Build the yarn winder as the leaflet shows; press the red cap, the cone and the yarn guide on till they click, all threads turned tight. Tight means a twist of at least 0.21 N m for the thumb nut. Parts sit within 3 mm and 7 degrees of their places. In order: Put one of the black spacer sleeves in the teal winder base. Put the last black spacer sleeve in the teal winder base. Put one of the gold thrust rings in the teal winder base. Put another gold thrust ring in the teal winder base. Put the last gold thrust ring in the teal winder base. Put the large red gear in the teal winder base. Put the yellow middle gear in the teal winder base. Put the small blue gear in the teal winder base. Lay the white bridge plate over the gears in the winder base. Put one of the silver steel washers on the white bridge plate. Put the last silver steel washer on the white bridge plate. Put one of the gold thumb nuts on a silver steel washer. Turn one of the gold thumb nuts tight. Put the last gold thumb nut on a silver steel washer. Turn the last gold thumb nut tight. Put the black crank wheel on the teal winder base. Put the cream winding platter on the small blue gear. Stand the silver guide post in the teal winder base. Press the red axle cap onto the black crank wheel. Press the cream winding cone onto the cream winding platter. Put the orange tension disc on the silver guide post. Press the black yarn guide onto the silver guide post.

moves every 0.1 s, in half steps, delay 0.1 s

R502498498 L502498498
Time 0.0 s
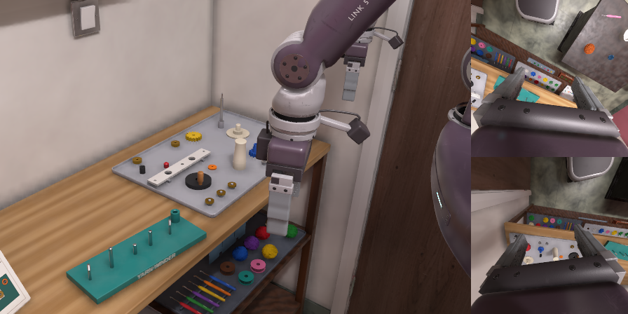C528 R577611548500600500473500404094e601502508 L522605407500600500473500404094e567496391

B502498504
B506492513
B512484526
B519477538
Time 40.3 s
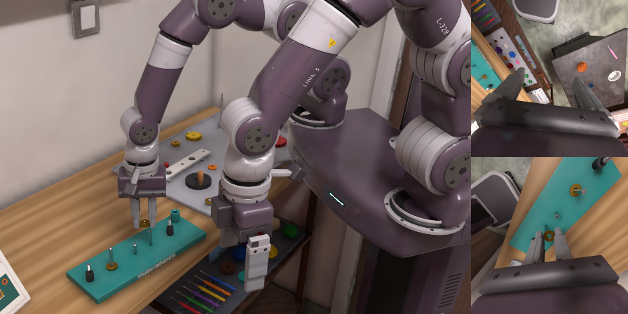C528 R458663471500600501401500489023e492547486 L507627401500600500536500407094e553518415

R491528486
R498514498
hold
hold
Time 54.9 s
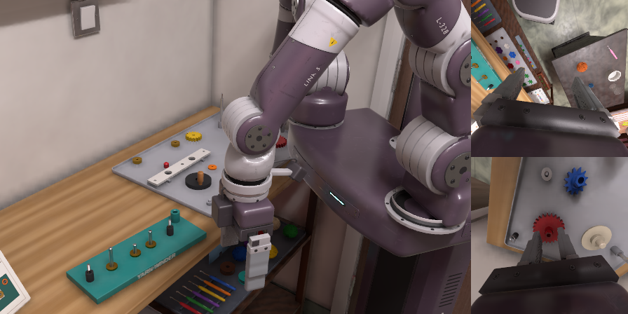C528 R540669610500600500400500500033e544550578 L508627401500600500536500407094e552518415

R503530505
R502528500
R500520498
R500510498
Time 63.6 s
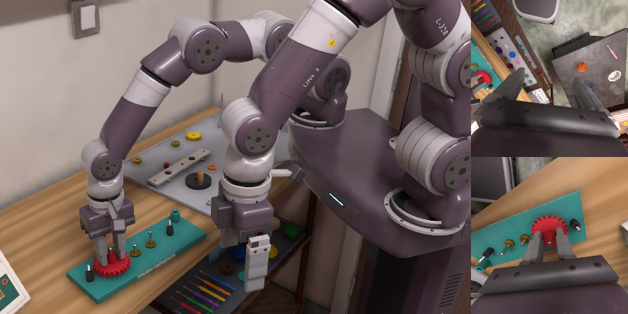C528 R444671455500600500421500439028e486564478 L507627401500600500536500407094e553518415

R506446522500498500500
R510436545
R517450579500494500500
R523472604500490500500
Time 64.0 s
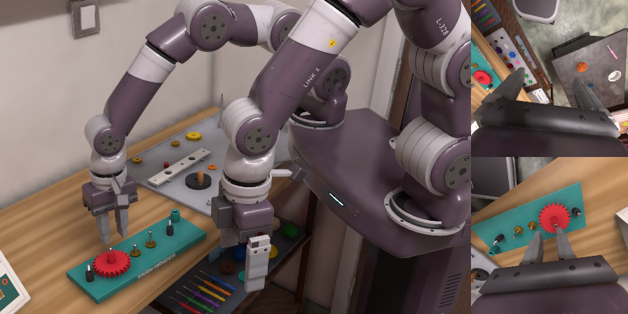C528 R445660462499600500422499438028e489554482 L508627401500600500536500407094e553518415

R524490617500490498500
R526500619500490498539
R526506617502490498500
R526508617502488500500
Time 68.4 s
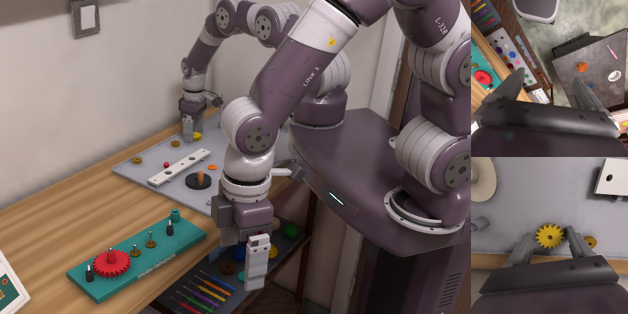C528 R476680614500600500464500407067e505573574 L507627401500600500536500407094e553518415

R502498498
hold
hold
hold
R501478494
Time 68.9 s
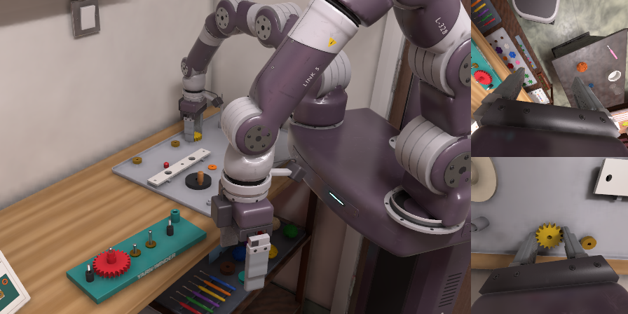C528 R476680614500600500464500407051e505573574 L507627401500600500536500407094e552518415

R499458484500498500500
R495446454500492500500
R491446421500484500500
R485456397498478500500
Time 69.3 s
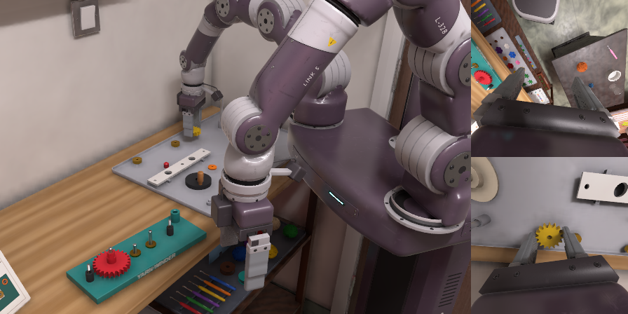C528 R475671607500600501468501405051e505565571 L507627401500600500536500407094e552518415

R485468387498474500500
R484478383498474500500
R484484381498474500500
R484486381498472500500
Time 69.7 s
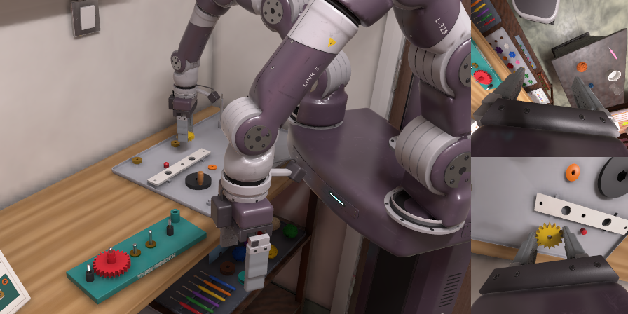C528 R472666586500600501484501401051e502552558 L507627401500600500536500407094e552518415

R484488381498472500500
R485488379498472500500
R484488381498472500500
R486488381496472499500
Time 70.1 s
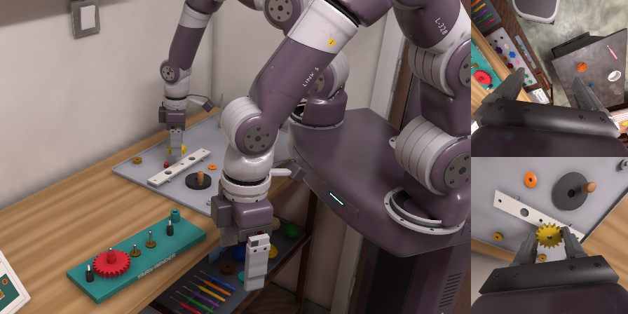C528 R467663557500600501507501400051e497545543 L507627401500600500536500407094e552518415

R484488381496472499500
R484488381498472502500
R485488379498472502500
R485488379498472500500
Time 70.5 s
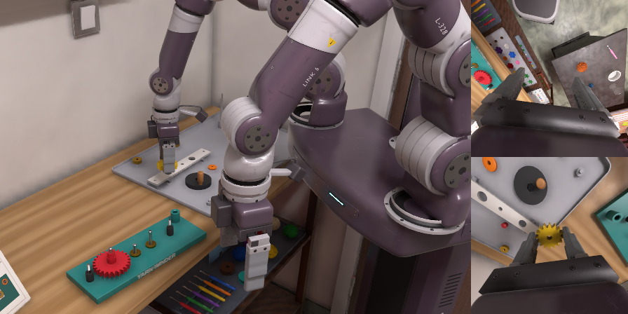C528 R464661532500600501528501404051e495542527 L507627401500600500536500407094e553518415

R484488381498472500500
R482488380498472500500
R482490380498472500500
R484492381498472500500
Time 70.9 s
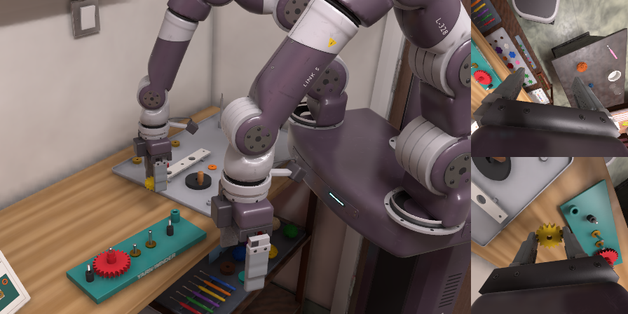C528 R460659506500600501547501412051e494541510 L507627401500600500536500407094e553518415

R484494381496472499500
R482502380496472501500
R484512385498474502500
R488528402498480500500
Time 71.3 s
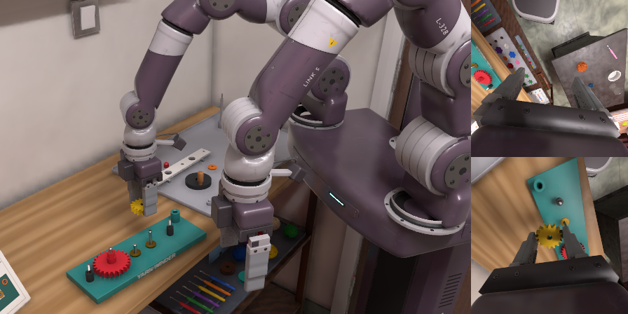C528 R456659480500600501564501424051e493543495 L507627401500600500536500407094e553518415

R490540425498486500500
R494540456498492502500
R498530481
R501514496
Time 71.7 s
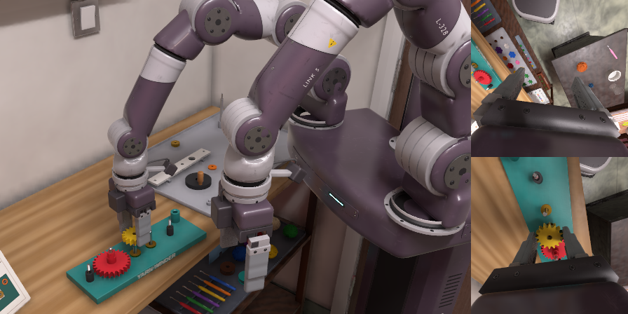C528 R454667467500600501571500430051e491552484 L507627401500600500536500407094e553518415

hold
hold
hold
R500500500
R500502500
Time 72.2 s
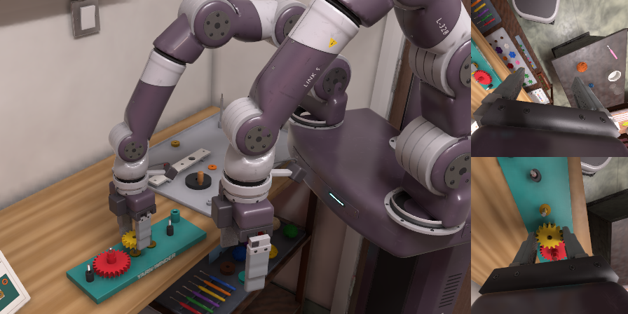C528 R454668467500600500571500430051e490554484 L507627401500600500536500407094e553518415

R500504500
R502506500
R502508500
R502510500
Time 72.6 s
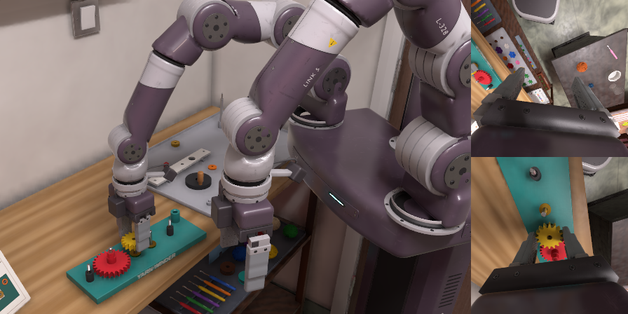C528 R454669466500600500571500430051e490555483 L507627401500600500536500407094e553518415

R502510500
R502508500
R502508500
R500508500
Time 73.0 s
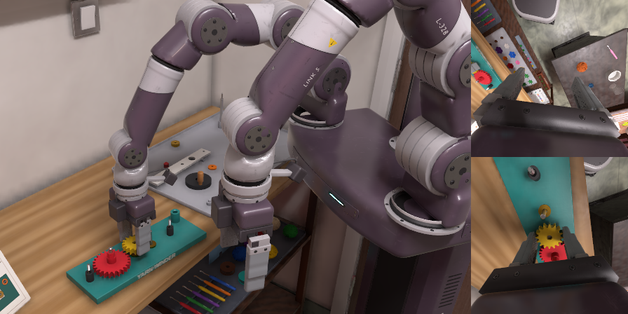C528 R454671466500600500571500430051e489557483 L507627401500600500536500407094e553518415

R500510500
R502510500
R502508500
R502508500
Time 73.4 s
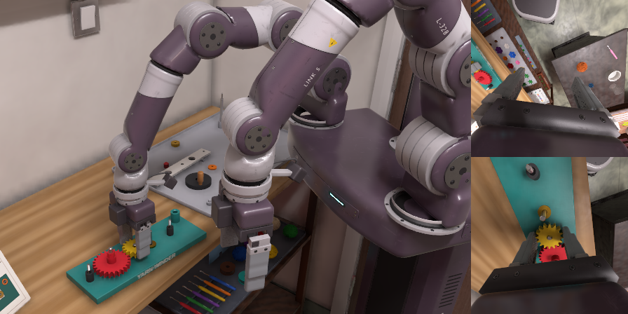C528 R454674466500600500571500430051e488559483 L508627401500600500536500407094e553518415

R502508500
hold
hold
R502500500500500500510
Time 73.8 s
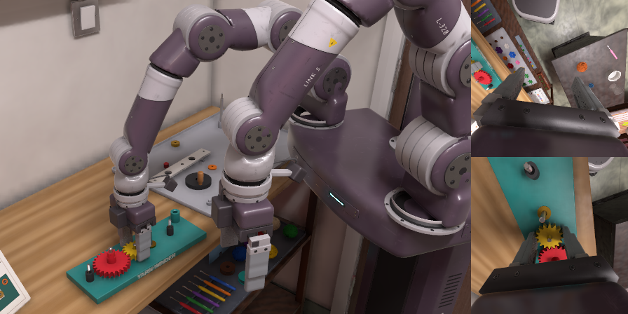C528 R454675466500600500571500430051e488560483 L508627401500600500536500407094e553518415

R502496500
R502484500
R503466505
R515450527500502500500
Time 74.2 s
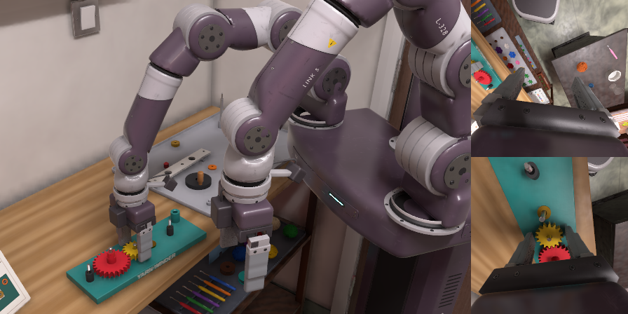C528 R454674466500600500571500430061e489559483 L507627401500600500536500407094e553518415

R531442553500506500500
R544448576500508500500
R555460594500512498500
R560472601500514498500
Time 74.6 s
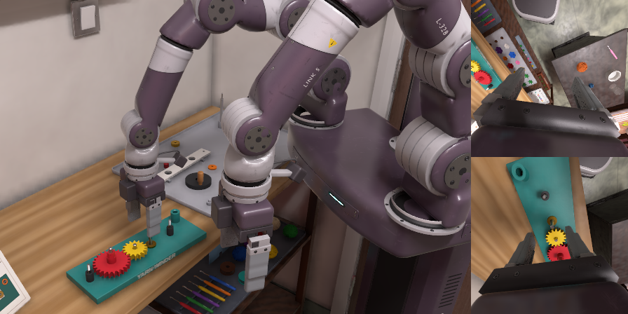C528 R460663476499600500568500427061e493546490 L508627401500600500536500407094e553518415

R559480603502512498473
R561484606502512498500e516466562 Le498502500
R563488606502514498500
R563488606502514498500
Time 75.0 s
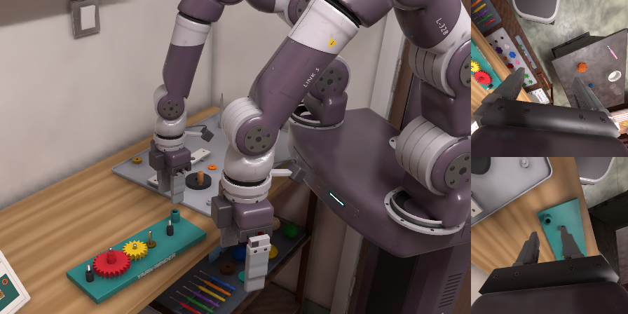C528 R470659496500600500562500422044e498537504 L507627401500600500536500407094e553518415

R561488606502512500500
R561488606502514500500
R561488606502514498500
R563488606500512498500
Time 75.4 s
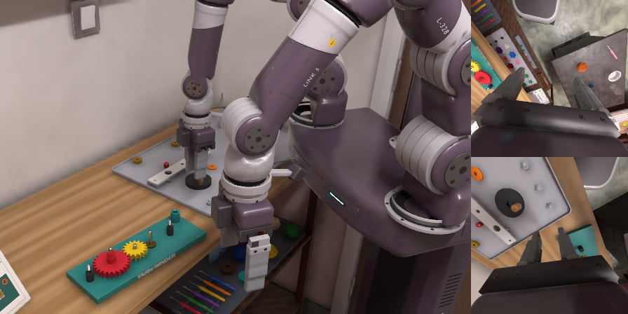C528 R485656521499600499553500415034e504532519 L507627401500600500536500407094e553518415

R563488604500514498500
R563488606502514498500
R563488606504512499500
R563488606502514498500
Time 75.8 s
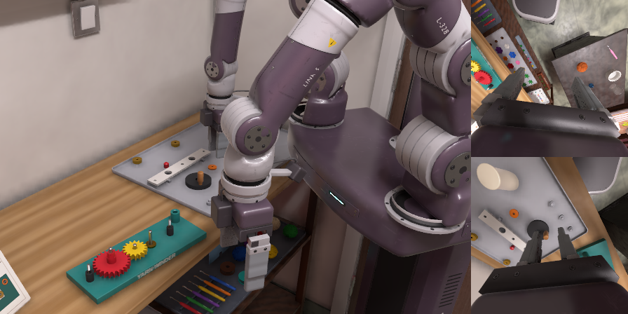C528 R496654541499600498545499411034e513529535 L507627401500600500536500407094e552518415

R563490606502514498500
R563494606502514498500
R563500606503512496500
R561514604503512496500
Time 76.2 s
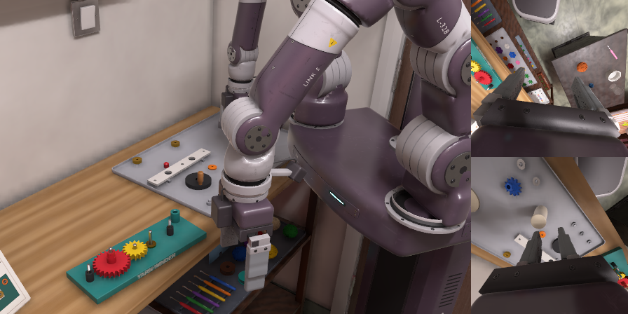C528 R511652566499600498535499406034e525529549 L507627401500600500536500407094e552518415

R559530597504512499500
R548554579504510499500
R534570554
R517562528
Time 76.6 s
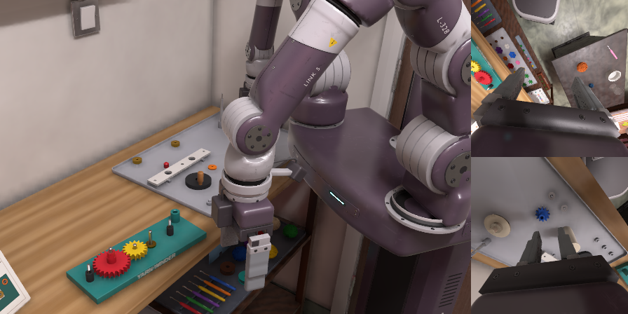C528 R522659587499600499527499404034e532537563 L508627401500600500536500407094e552518415

R506542509
R504520501
R502506498
hold
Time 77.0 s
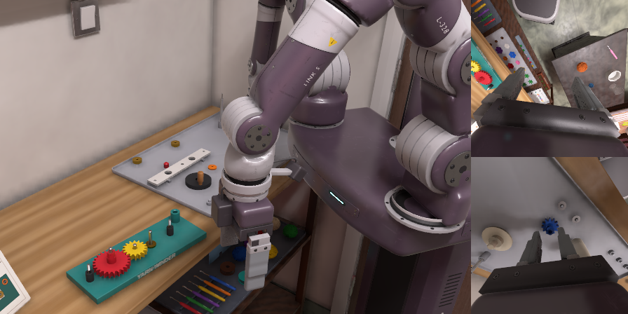C528 R524669590500600500527500404034e531545570 L507627401500600500536500407094e553518415

hold
R502514498
R503528496
R503530496
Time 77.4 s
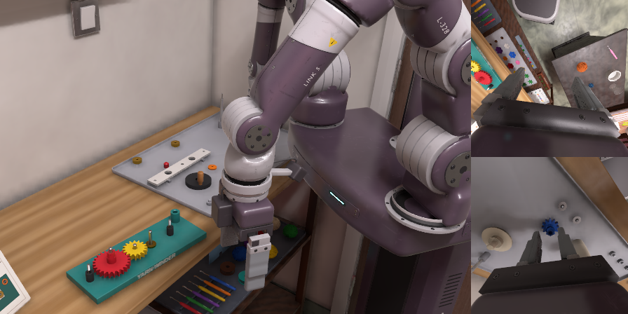C528 R524670590500600500527500404034e531547571 L508627401500600500536500407094e553518415

R502526498
R502518498
R500510498
R500504498
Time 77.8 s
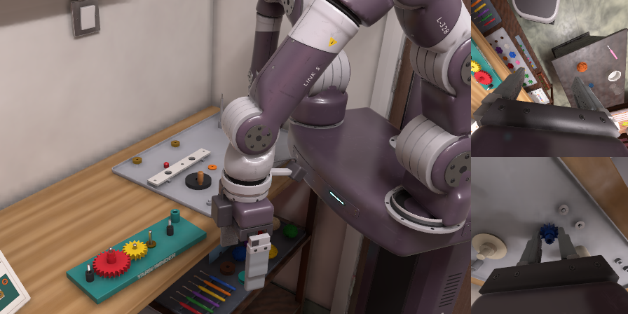C528 R525676590500600500527500404034e530552573 L508627401500600500536500407094e553518415

hold
hold
R500498498500500500466
hold
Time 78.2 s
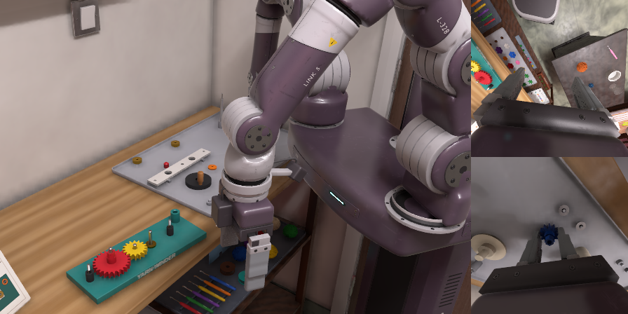C528 R525677590500600500527500404034e530553573 L508627401500600500536500407094e553518415

hold
hold
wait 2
R502472498
R500444498
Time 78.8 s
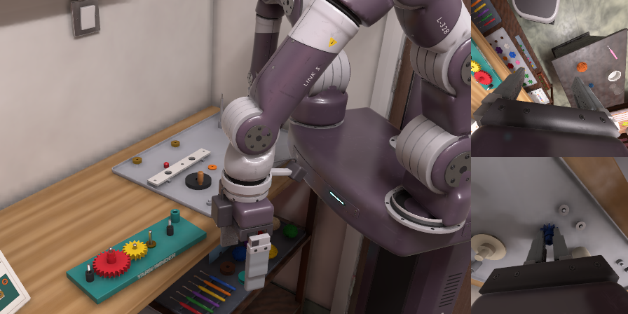C528 R525677590500600500527500404018e530553573 L508627401500600500536500407094e553518415

R499414496
R495398485498502500500
R478404455498508500500
R461424427498512500500
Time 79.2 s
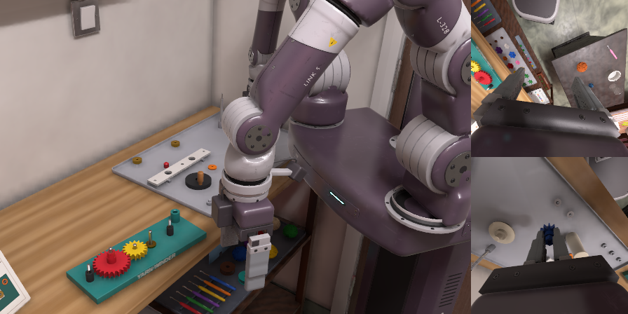C528 R523658588500600501525501403018e532538565 L508627401500600500536500407094e552518415

R449452407498516500500
R443476395498520500500
R442492391498522502500
R444502391498524502500
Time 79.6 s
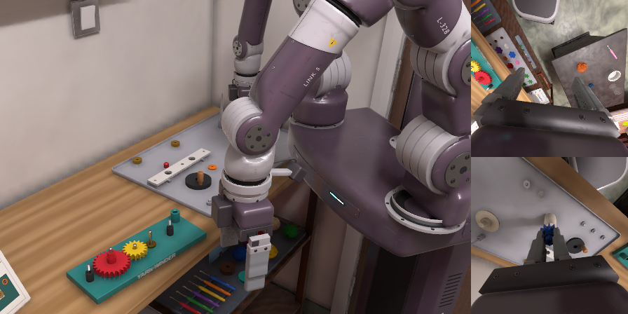C528 R512649567501600502512501401018e527527548 L507627401500600500536500407094e553518415

R442506391498524502500
R442508389497522504500
R442508389495522503500
R442508391496522501500
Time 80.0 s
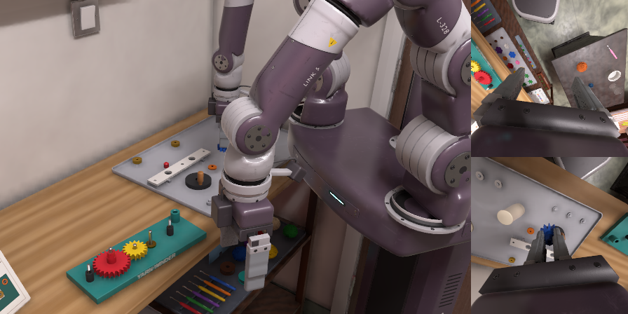C528 R499651544500600502495502400018e517527535 L507627401500600500536500407094e553518415

R442508389498522502500
R442508389498522502500
R444508389498522502500
R444510389496522501500
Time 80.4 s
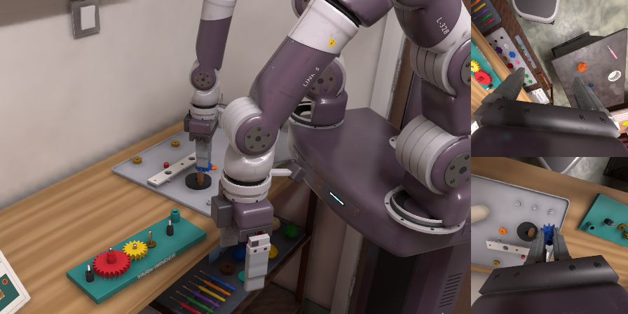C528 R486653521501600502478502402018e508529520 L507627401500600500536500407094e553518415

R442510389495522503500
R442510391496522501500
R444510391498522502500
R446514392498522502500
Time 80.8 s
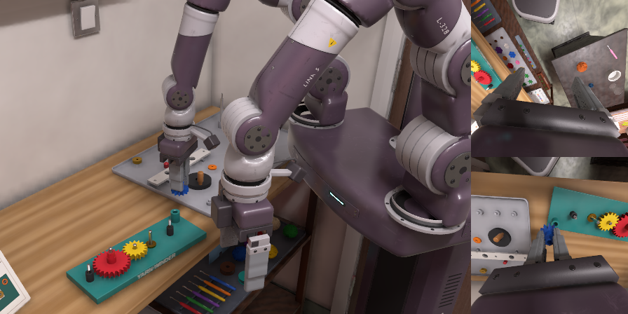C528 R475655501501600501464501407018e501533504 L507627401500600500536500407094e553518415

R448518398498522502500
R452522409498518502500
R467524437498510502500
R483522464498504502500
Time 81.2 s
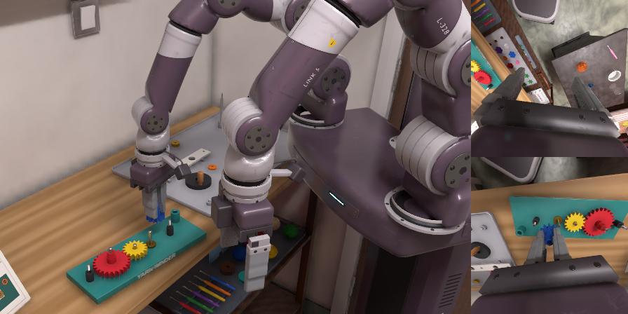C528 R464659479501600501450502413018e496541491 L507627401500600500536500407094e553518415

R493514484
hold
hold
hold
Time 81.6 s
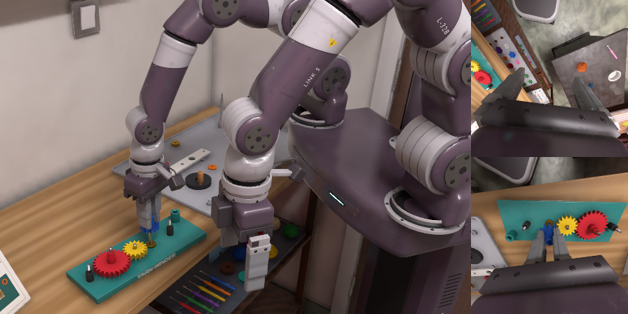C528 R461662474500600500449500414018e494545488 L508627401500600500536500407094e553518415

hold
R500500500500502500500
R502504500
R502506500
R502508500
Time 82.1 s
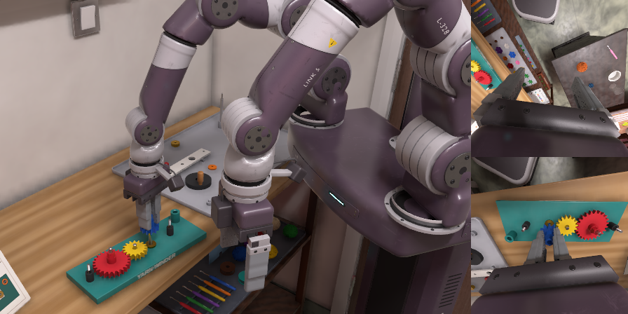C528 R461663474500600500448500415018e494546488 L507627401500600500536500407094e553518415

R502510500
R502510502
R502510500
R502512500
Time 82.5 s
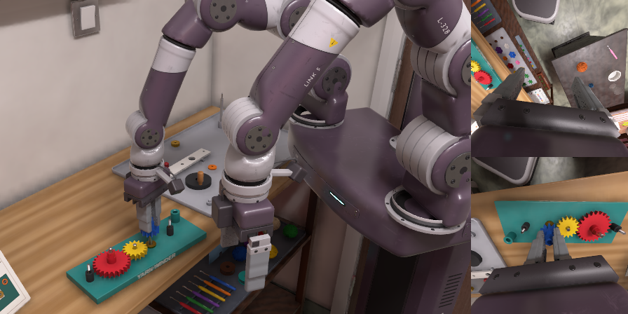C528 R461665474500600501448501415018e493547488 L508627401500600500536500407094e553518415

R502508500
R502508500
R502508500
R502508500
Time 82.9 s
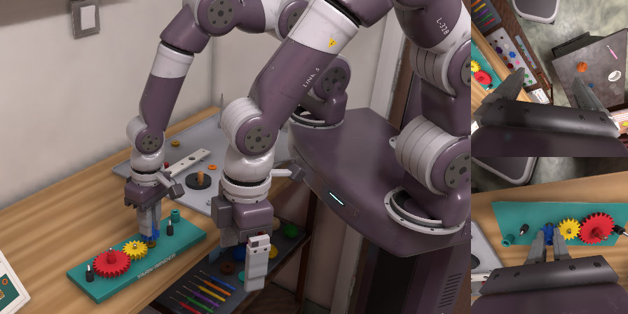C528 R461667474500600501448501415018e492549487 L507627401500600500536500407094e553518415

R500508500
R500510500
R502510500
R502508500
